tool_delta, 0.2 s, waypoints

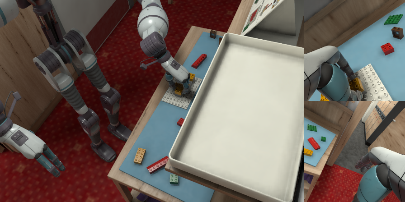R -463 847 413, 1 100 0, 79 -1 -61, 119, tips 21 -14 152, 30 130 154, 6 130 155. L 3 1039 818, 2 100 -1, -89 2 46, 14, tips 22 -34 153, 23 -81 154, 9 -56 79. Base. Camera 1096, -10 80 59, 99 12 0

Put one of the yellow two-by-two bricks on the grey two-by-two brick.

R500500500t500500500i500500500 L500500497500500500501t500500500i500499500m500500500 B500500500
